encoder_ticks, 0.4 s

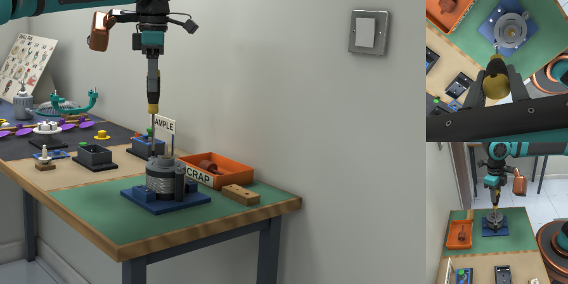R joints 4 2 82 0 95 -132, 681 -51 254, 0 0 -100, -79 -61 0, 31. Camera -278 -803 442, 83 51 -25, 53 -85 4
2093,2073,2980,2043,3129,548,31

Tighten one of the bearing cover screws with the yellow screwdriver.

2093,2077,2978,2043,3131,1113,22
